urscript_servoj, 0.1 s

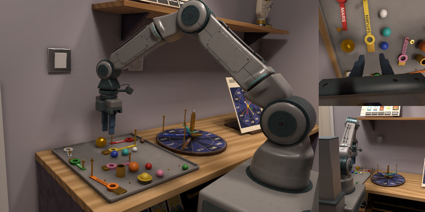R joints -3 45 13 83 -11 54 -65, 640 116 102, -1 0 -100, -99 11 1, 34. Torso joints 507. Base. Camera -127 722 423, 64 -74 -22, -75 -66 6
servoj([-0.0542, 0.7781, 0.2262, 1.4463, -0.1976, 0.9495, -1.1298])
rq_move(175)
set_torso([0.507])
set_base([0.000, 0.000, 0.0000])

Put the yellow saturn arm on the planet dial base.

servoj([-0.0739, 0.8424, 0.2244, 1.4396, -0.2174, 0.8919, -1.1333])
set_base([0.000, 0.000, 0.0003])
